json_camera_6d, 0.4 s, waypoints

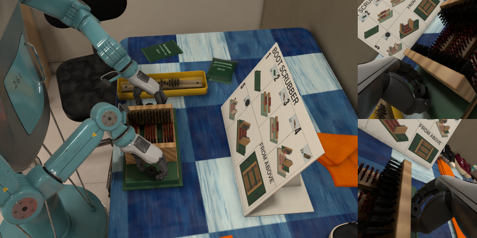R -79 146 1069, 1 69 73, 92 28 -28, 38, tips 15 20 125, 23 74 126, 6 73 126. L -97 -41 1247, 2 69 73, -98 -13 15, 38, tips 15 -20 124, 24 -73 126, 6 -73 125. Base. Camera 1677, -2 -69 -73
{"right": {"position": [-0.079, 0.146, 1.069], "rotation": [0.397, -0.672, 0.626, 0.918, 0.280, -0.281], "gripper": 0.038, "thumb": [0.015, 0.020, 0.125], "index": [0.023, 0.074, 0.126], "middle": [0.006, 0.073, 0.126]}, "left": {"position": [-0.097, -0.041, 1.247], "rotation": [-0.198, 0.716, -0.670, -0.980, -0.131, 0.150], "gripper": 0.038, "thumb": [0.015, -0.020, 0.124], "index": [0.024, -0.073, 0.126], "middle": [0.006, -0.073, 0.125]}, "base": [0.000, 0.000, 0.000]}

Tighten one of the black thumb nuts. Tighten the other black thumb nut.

{"right": {"position": [-0.079, 0.135, 1.057], "rotation": [0.389, -0.674, 0.628, 0.921, 0.274, -0.276], "gripper": 0.038, "thumb": [0.015, 0.020, 0.125], "index": [0.023, 0.074, 0.126], "middle": [0.006, 0.073, 0.125]}, "left": {"position": [-0.098, -0.056, 1.233], "rotation": [-0.181, 0.718, -0.672, -0.983, -0.119, 0.138], "gripper": 0.038, "thumb": [0.015, -0.021, 0.124], "index": [0.024, -0.072, 0.126], "middle": [0.006, -0.073, 0.125]}, "base": [0.000, 0.000, 0.000]}
